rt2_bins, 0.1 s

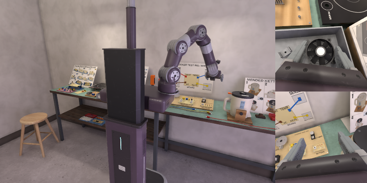R 528 -430 292, 84 -12 -53, -14 -99 0, 94. L 560 617 39, 20 68 -70, 96 -28 1, 79. Base. Camera -868 -447 575, 85 43 -29, 45 -89 -1

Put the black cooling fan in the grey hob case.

0 128 128 128 128 128 128 0 128 128 127 128 128 128 69 128 128 128
